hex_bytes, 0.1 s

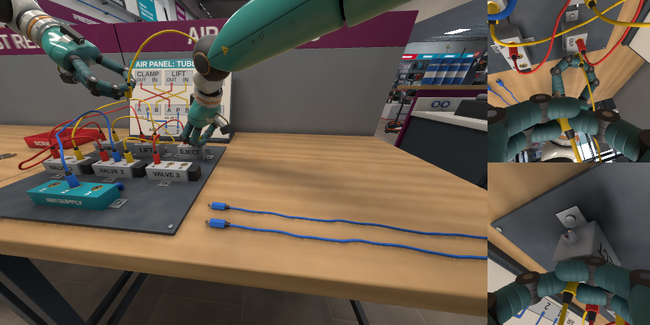R -127 151 459, -31 82 49, -58 24 -78, 0, tips 0 -10 131, 12 -2 128, -12 12 130. L -263 16 410, 74 66 11, 13 -31 94, 0, tips 0 8 130, 12 1 129, -12 -13 131. Base. Head 0 26. Camera 1059, 0 43 90, 100 0 0

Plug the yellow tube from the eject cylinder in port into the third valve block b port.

800800800800800800FFF800800800800800800800800800800800800800800800FFF800800800800800800800800800800800800800800
